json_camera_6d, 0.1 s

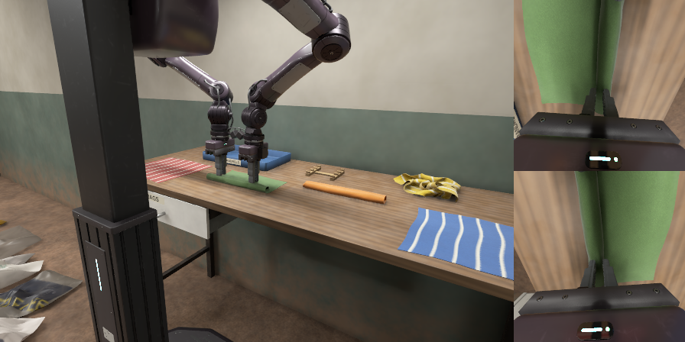R -11 26 1030, -1 96 27, 55 -22 80, 13. L -131 3 1108, -1 96 28, -56 23 -80, 13. Base. Camera 1202, 0 -96 -28
{"right": {"position": [-0.011, 0.026, 1.030], "rotation": [-0.832, -0.159, 0.531, 0.554, -0.222, 0.802], "gripper": 0.013}, "left": {"position": [-0.131, 0.003, 1.108], "rotation": [0.828, 0.161, -0.537, -0.560, 0.227, -0.796], "gripper": 0.013}, "base": [0.000, 0.000, 0.000]}

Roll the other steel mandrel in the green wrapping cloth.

{"right": {"position": [-0.008, 0.029, 1.034], "rotation": [-0.832, -0.157, 0.532, 0.555, -0.226, 0.800], "gripper": 0.013}, "left": {"position": [-0.130, 0.005, 1.111], "rotation": [0.828, 0.161, -0.537, -0.561, 0.229, -0.796], "gripper": 0.013}, "base": [0.000, 0.000, 0.000]}
